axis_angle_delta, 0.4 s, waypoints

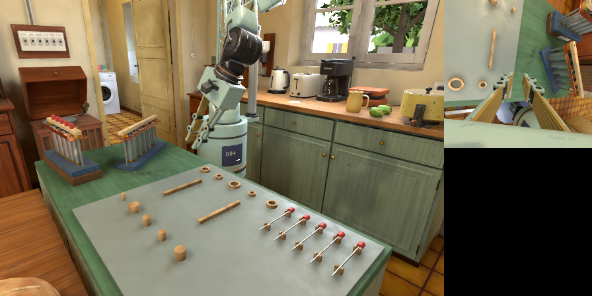R 500 -344 144, -37 -32 -87, -86 -24 45, 28. Base. Camera 1318 -637 426, -85 41 -34, 44 90 0

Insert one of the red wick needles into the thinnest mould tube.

position: 6.2 2.8 -1.2; rotation: 0.12 0.36 0.92 30.4
base: 0.0 0.0 0.0
